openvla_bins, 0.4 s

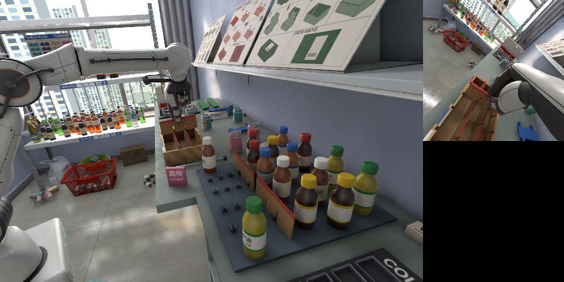R -150 -100 895, 9 86 50, -32 -45 83, 0, tips 21 58 176, 33 77 178, 8 76 177, -14 61 80, -31 59 72. Base. Camera 1219, -8 -92 -39

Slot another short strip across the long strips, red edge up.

129 135 131 128 128 128 0 127 128 127 128 128 128 128 128 129 128 128 128 128 128 128 128 128 128
